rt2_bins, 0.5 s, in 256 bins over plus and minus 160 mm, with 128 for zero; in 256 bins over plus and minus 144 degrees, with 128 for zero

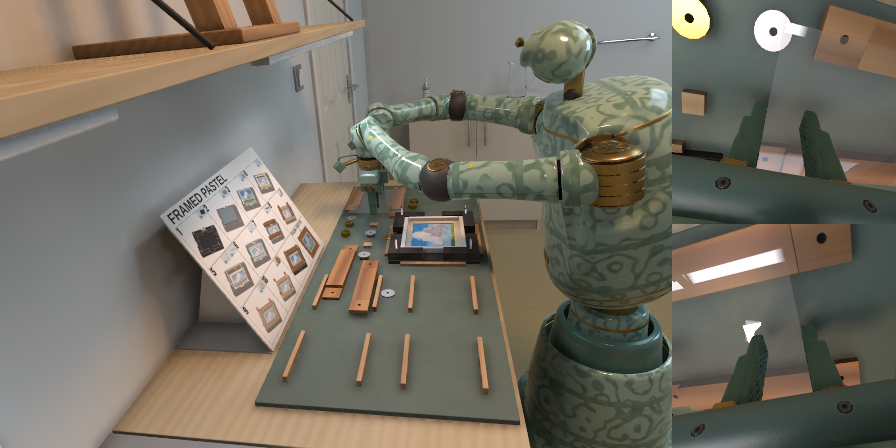R 598 -231 35, 3 12 -99, 0 -99 -12, 32. L 598 -80 35, 0 -10 -100, 0 -100 10, 31. Base. Camera 414 1149 531, 22 -89 -40, -98 -19 -10

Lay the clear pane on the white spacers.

0 128 129 146 128 128 128 186 128 128 146 128 128 128 186 128 128 128
